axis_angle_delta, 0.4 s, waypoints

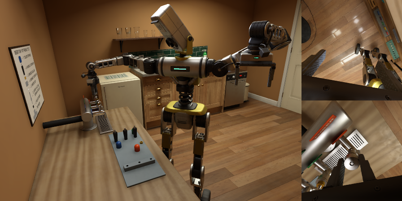R 119 -675 224, 0 0 -100, -96 -28 0, 31. L 331 373 423, 0 0 -100, 0 -100 0, 110. Base. Camera 1198 307 641, -85 -40 -34, -41 91 -5

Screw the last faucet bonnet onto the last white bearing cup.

right position: -0.1 0.0 -0.7; gripper: 2.1
left position: 0.0 0.0 0.0
base: 0.0 0.0 0.0
